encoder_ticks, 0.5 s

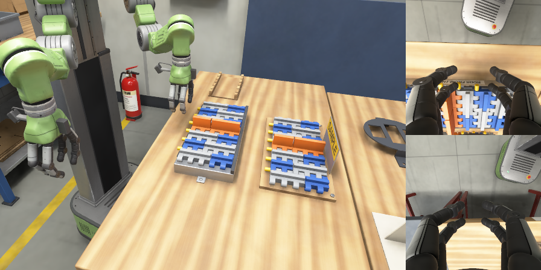R joints 46 -24 74 62 121 146 -30, 344 -475 971, 0 0 -100, -25 97 0, 31, tips 19 -24 147, 18 24 147, -18 23 147, -18 -24 146. L joints -34 -7 42 82 112 157 71, 406 -23 939, -1 0 -100, -26 97 1, 60, tips 18 38 147, 18 -38 146, -18 -38 147, -18 38 147. Torso joints 791. Base. Camera 877 -775 1434, -37 73 -58, 88 47 3
2576,1776,2886,2759,3424,3714,1708,31,19,-24,147,18,24,147,-18,23,147,-18,-24,146,1661,1964,2520,2976,3327,3832,2859,60,18,38,147,18,-38,146,-18,-38,147,-18,38,147,791,0,0,2048

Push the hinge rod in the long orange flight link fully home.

2576,1776,2886,2758,3424,3714,1707,31,19,-24,147,18,23,146,-18,23,147,-18,-23,147,1670,2027,2364,3015,3449,3686,2972,60,18,38,147,18,-38,146,-18,-38,147,-18,38,147,791,0,0,2048
